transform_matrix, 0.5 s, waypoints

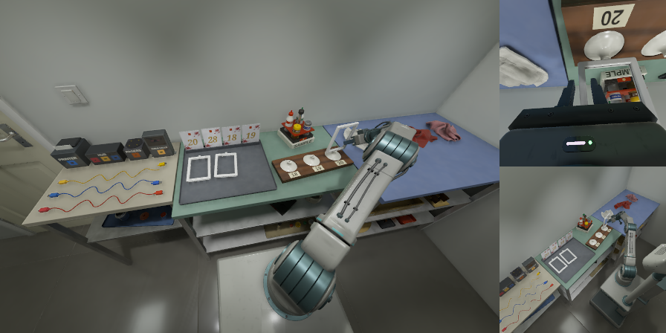R 617 -521 117, 65 11 -75, -15 99 2, 30. Base. Camera 1 136 714, 66 -12 -74, -17 -98 0
matrix: -0.744 -0.152 0.651 0.617 -0.102 0.988 0.115 -0.521 -0.661 0.019 -0.751 0.117; gripper: 0.030
base: 0.000 0.000 0.000

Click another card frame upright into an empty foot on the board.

matrix: -0.743 -0.152 0.652 0.605 -0.096 0.988 0.121 -0.523 -0.662 0.027 -0.749 0.122
